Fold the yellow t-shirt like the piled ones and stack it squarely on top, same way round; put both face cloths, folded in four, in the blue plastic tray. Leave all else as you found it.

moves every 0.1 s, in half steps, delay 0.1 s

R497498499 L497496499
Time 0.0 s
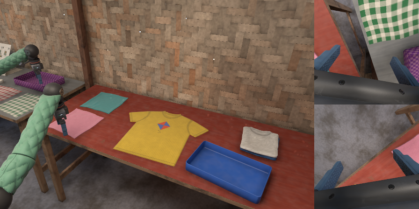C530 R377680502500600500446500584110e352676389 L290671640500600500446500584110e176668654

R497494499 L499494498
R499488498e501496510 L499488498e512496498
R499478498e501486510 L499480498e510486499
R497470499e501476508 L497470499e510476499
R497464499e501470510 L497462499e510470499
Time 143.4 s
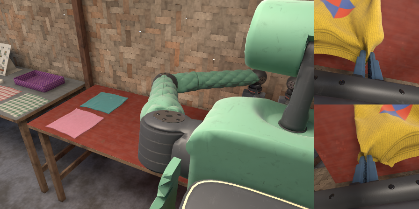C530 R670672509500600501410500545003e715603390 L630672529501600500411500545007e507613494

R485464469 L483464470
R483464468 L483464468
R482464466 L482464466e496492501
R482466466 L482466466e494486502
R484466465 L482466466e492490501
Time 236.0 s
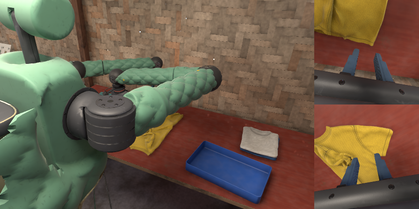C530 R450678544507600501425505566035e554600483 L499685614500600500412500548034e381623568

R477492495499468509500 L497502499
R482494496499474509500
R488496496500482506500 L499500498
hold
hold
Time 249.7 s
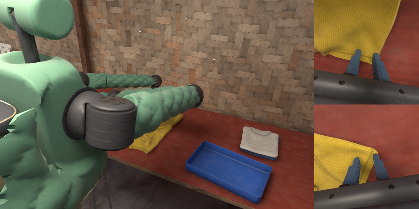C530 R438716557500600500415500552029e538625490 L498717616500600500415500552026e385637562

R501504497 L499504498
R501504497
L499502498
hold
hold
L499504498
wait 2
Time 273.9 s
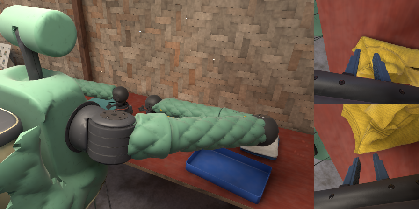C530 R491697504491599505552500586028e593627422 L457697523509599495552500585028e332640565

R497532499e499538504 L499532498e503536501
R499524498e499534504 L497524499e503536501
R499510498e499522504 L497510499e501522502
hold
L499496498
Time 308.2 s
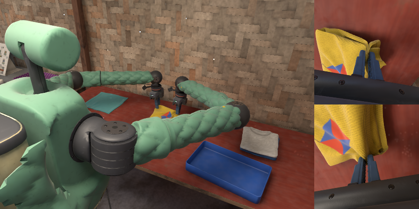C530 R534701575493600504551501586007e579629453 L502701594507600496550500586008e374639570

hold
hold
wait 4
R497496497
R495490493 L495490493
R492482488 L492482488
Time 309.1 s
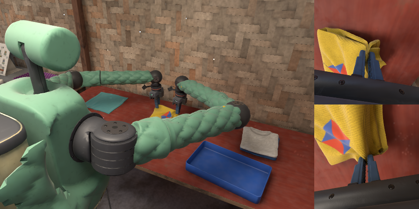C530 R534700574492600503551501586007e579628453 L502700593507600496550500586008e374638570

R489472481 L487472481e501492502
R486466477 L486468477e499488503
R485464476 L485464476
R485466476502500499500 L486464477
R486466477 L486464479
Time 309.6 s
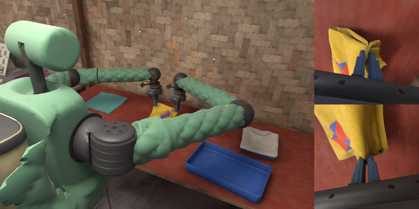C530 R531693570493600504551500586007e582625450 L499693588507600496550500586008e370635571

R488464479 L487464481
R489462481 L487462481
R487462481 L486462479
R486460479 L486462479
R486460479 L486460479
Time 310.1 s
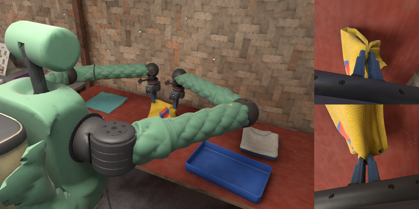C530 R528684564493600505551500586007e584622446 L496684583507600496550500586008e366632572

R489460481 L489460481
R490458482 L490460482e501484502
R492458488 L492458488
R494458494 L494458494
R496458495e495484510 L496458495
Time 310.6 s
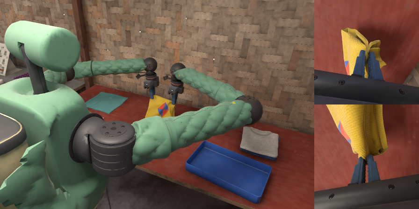C530 R526674561493600505551500586007e586617444 L494674579507600496550500586008e364627572

R499458496e495484510 L497458497
R499454498e495484510 L497454499
R497456499 L497456499
R497454499 L499454498
R497456499 L497454499
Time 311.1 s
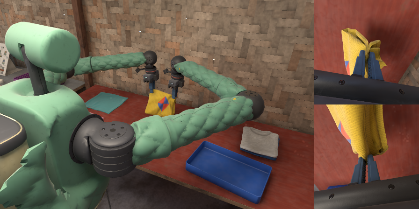C530 R526663560493600505551500586007e586612444 L494663579507600496550500586008e364622573

R497464499 L497466499
R497474499 L497476499
R497486499 L497486499
L497492499
hold
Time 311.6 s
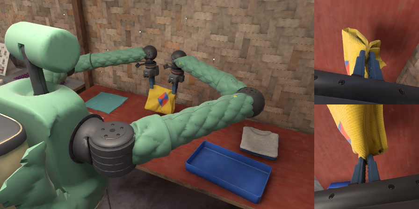C530 R526657560493600505551500586007e586609444 L494657579507600496550500586008e365619573

hold
hold
hold
hold
hold
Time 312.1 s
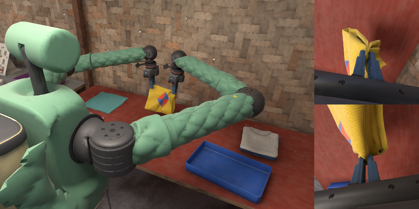C530 R526657560493600505551500586007e586609444 L494657579507600496550500586008e365619573

hold
hold
hold
hold
B500498500
B500494500
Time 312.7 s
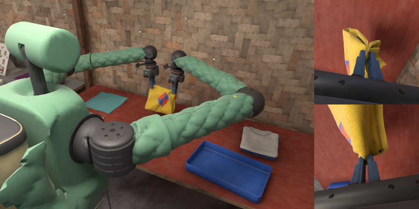C530 R526657560493600505551500586007e586609444 L494657579507600496550500586008e365619573

B500488500
R502496495501500502500 B500482500
B500476500
B500471500
B500465500
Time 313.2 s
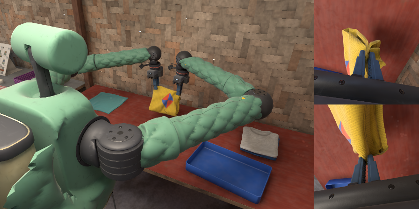C530 R534657556492600505551500586007e593609440 L501657575507600496551500586008e371619569

B500459500
B500455500
R499496498 B500450500
B500447500
B500442499
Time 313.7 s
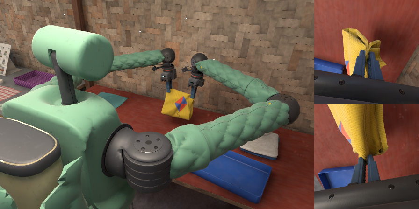C530 R554657545492600505551500586007e612609430 L522657564507600496550500586008e390619559

B499440499
B499438500
B500435500
B500434500
B500434500
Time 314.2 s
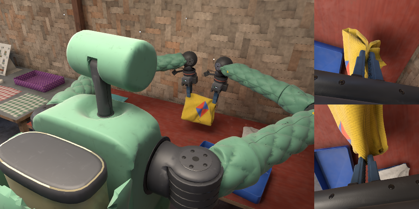C530 R582657530492600505551500586007e640609415 L550657549507600496551500586008e418619544

B500433500
B500435499
B500435499
B500438500
B500441500
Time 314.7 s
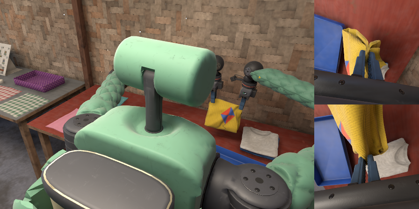C530 R613657513492600505551500586007e670609398 L581657532507600496551500586008e449619528

B500443500
B499447500
B499451500
B500456499
B500460500
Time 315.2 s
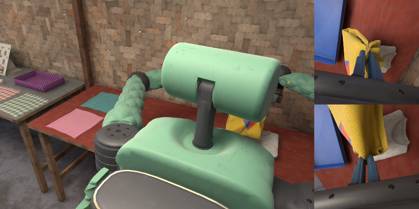C530 R638657499492600505551500586007e696609384 L606657518507600496551500586008e474619514

B500464500
B500471500
B500476500
R496496499 B500482500
B500489500
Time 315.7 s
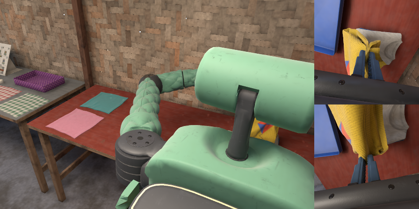C530 R652657492492600505551500586007e711609376 L620657511507600496551500586008e490619505

B500494500
hold
hold
hold
hold
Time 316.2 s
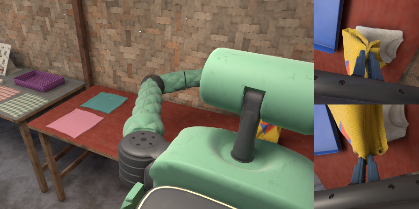C530 R654657491492600505551500586007e714609374 L622657510507600496551500586008e493619504

hold
hold
hold
R499506504500498500500 L499506503500498500500
R504516511500496500500 L501516504500496500500
R508528516500494500500 L505528507500496500500
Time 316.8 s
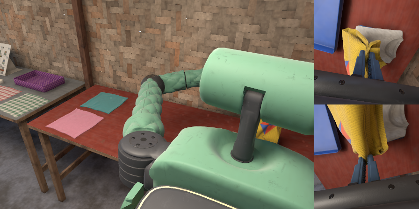C530 R654658491492600505550500586007e714609374 L622658510507600496550500586008e493619504

R513534519499494498500 L506534511500494500500
R513538519499494498500 L506540513500492500500
R511538519500494500500 L506540511501492497500
R508540516500494500500 L505538509501494497500
R505540513502494499500 L503540509500496500500
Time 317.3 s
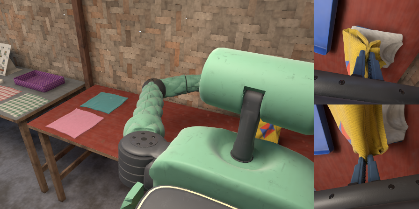C530 R657667496492600504546501589007e712614378 L624667513507600496545500589008e494625503

R504542511 L504542511
R506544511 L504544511e522522497
R507540514 L507540514
R509538520 L509538520
R510534524 L509534525
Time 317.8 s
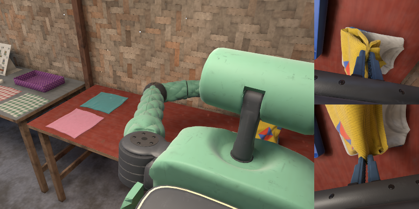C530 R659679500492600504544500590007e711620380 L626679517507600496544500590008e496629503

R511530526499500498500 L509530526
R507524521 L507524521
R505516513 L506516513
hold
R500498500 L500498500
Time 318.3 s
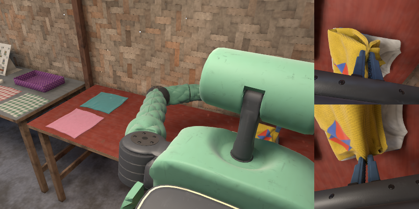C530 R662687506492600503543500590007e708623384 L629687523507600496544500590008e499633502

hold
hold
L497498499
hold
R499498498
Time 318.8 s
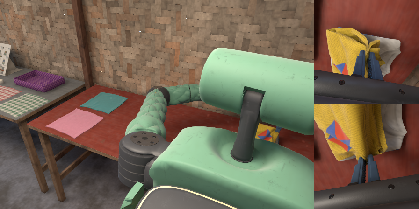C530 R662688506492600504544500590007e708623384 L629688523507600496544500590008e499633502

R499498498
hold
hold
hold
R501502504506500498500 L501502504505500496500
R505508507509500497500 L505508507511498494500
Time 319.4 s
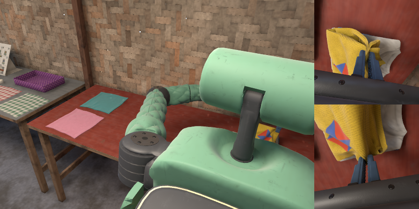C530 R663688507492600504544500590007e708624384 L629688523508600496544500590008e499633502

R508516510514500493500 L508516512514498493500
R509518514518500492500 L511520513518500492500
R510522516516500492500 L510524516516500492500
R510522516513500494500 L507522514513498494500e509512497
R507526514511502494500 L507524514511498494500
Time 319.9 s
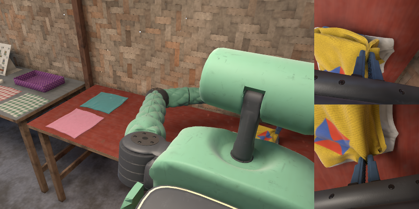C530 R665693510498599517543486589007e709626382 L631693527514599509542485589008e498636502

R504526511509502495500 L506524513509500495500
R500526506502500499500e486514520 L503526508502500499500
R501526504492498503500e479518526 L499526503492500503500
R501524502484498508500e473520537 L497526499484500508500
R497526499478500510500 L497524499478502510500
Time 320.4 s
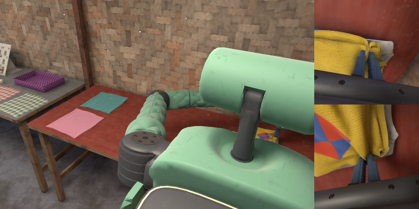C530 R666701513499598517543485589007e708629383 L633701529515598510542485589008e499638501

R497516499480500509500 L499518498480502509500
R497510497486500507500 L497510499486500507500
R499504496492498503500 L497502497491500505500
L497500497
R499502496498500501500 L497500499500500500500
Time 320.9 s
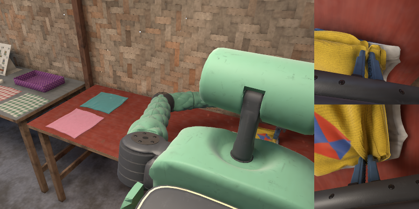C530 R666704513492600505543499590007e704631388 L633704529508600496543500590008e505640500

hold
hold
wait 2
R497496499 L497496499
hold
L497498499
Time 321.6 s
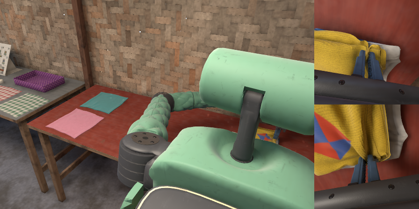C530 R666703513492600504543500590007e704631389 L633704529509600496543500590008e505641500

R499500496
hold
R497496499 L497496499
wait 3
R499500498500500500503 L497498499500500500505
R501502496 L497500499
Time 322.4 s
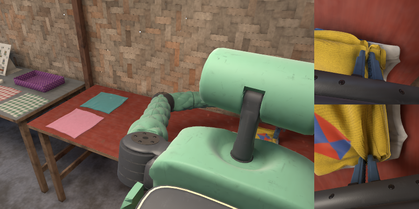C530 R666703513492600504543500590007e704630389 L633704529508600496543500590008e505640500

R502504495499500498509 L497502499500500500508
R501504497 L500502500
R501502502500500500506 L501500502501500502506
R501500504 L499500504
R501500504500500500506 L501498504502500499506
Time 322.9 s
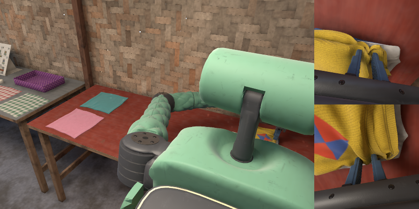C530 R666704513492600504543500590022e703631389 L633704529508600496543500590022e506641500

R501500504 L501498504
R501500504501500497507 L501498504500500500506
R501498504 L502498506500500500500
R501500504500500500506 L502498506502500499506
R504500505500500500500 L502498506
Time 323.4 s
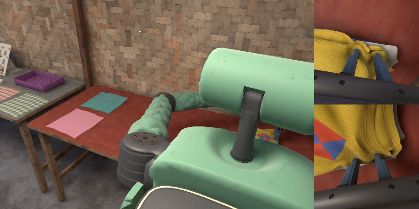C530 R667704515492600504543500590035e703631390 L634704531508600496543500590034e507641500

R502500506499500498506 L502498506500500500507
R501498504 L502496506
R499498504502500499506 L501498504500500500506
R502498506 L501498504
R501498504500500500504 L501498504502500499504
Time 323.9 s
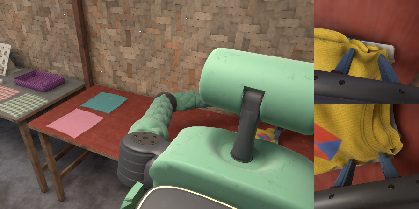C530 R668704516492600504543500590052e702631391 L635704533508600496543500590052e508641499

R501498504 L502496506
R499498504 L502498506
R499498504
R501498502 L499498503
R500498500
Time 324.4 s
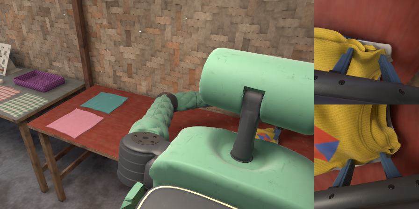C530 R669704518492600503543501590056e701631392 L635704534508600496543500590056e509641499

hold
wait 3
R497484499 L499482498
R497466499501502497500 L499464498
R497444499 L497444497
R496432495 L494436494e514474504
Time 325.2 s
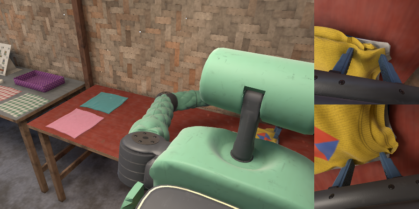C530 R669702518492600504544500590056e701629392 L636701534508600496543500590056e509639500

R495426493 L495428491
R492430490 L494426489
R492430490 L494432489
R492430490 L494430489
R492430488 L495430487
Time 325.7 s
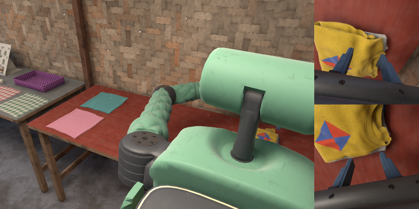C530 R668684516493600504544499590056e703621391 L634684533508600497543499590056e507631501

R492432484 L493432486e513474502
R494446487 L494444487e515478501
R495460491 L495460491e515488499
R494480496 L496480495
hold
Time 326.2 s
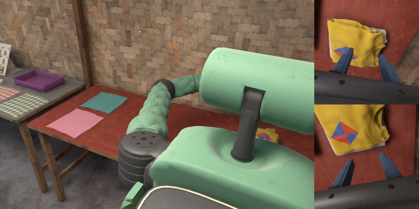C530 R667670514493600504544499590056e705615389 L633669530508600497543499590056e505624502

R497498499 L497498499
hold
hold
hold
R497494497
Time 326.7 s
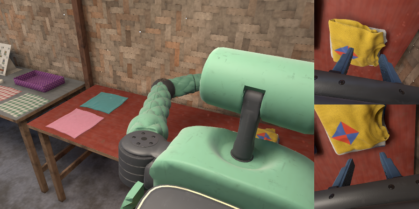C530 R667669514493600504544500590056e705614388 L633669530508600496543500590056e505624502

L497496499
hold
hold
B500501500
B500505500
L497496497 B501511500
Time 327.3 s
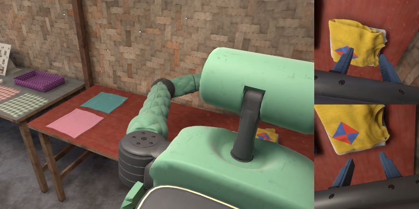C530 R666669513493600504544500590056e705614388 L633669530508600497543500590056e505624502

R494496500 B501517500
L494498502500500500500 B501523499
B501528499
B501534500
B502538500
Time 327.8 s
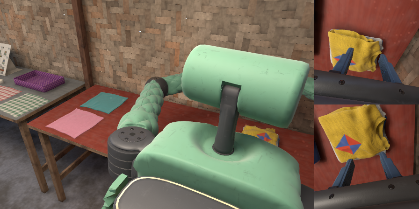C530 R656669519493600504544500590056e697614394 L624669535508600497544500590056e497624508

B502543499
L497496499 B502549499
B502552500
B503557500
B503559500
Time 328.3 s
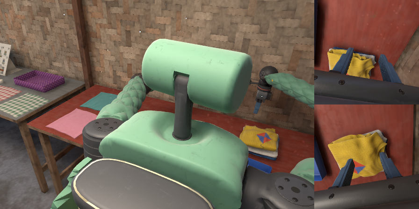C530 R636669532493600504544500590056e677614405 L603668548508600497544500590056e477624520

B503564500
B503566499
B503567499
B503570500
B503570500
